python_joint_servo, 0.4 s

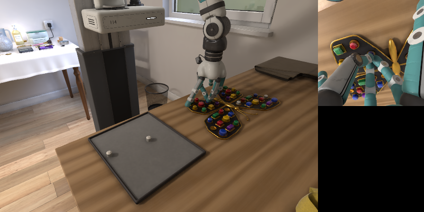R joints -18 48 109 0 23 0, 518 146 32, 0 0 -100, 95 31 0, 0, tips 0 -4 146, 105 -34 136, 6 6 148, -6 5 150, -105 -34 136. Torso joints 745. Camera 932 -385 385, -70 50 -52, 59 81 -2
arm.servo_j([-0.308, 0.835, 1.907, 0.002, 0.396, -0.007])
arm.gripper.move(0.000)
arm.move_thumb(0.000, -0.004, 0.146)
arm.move_index(0.105, -0.034, 0.136)
arm.move_middle(0.006, 0.006, 0.148)
arm.move_ring(-0.006, 0.005, 0.150)
arm.move_little(-0.105, -0.034, 0.136)
torso.move(0.745)

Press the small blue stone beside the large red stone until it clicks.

arm.servo_j([-0.288, 0.775, 1.943, 0.006, 0.421, -0.030])
arm.gripper.move(0.009)
arm.move_thumb(0.000, -0.016, 0.146)
arm.move_index(0.113, -0.037, 0.130)
arm.move_middle(0.011, 0.014, 0.147)
arm.move_ring(-0.009, 0.012, 0.147)
arm.move_little(-0.109, -0.035, 0.133)
torso.move(0.744)
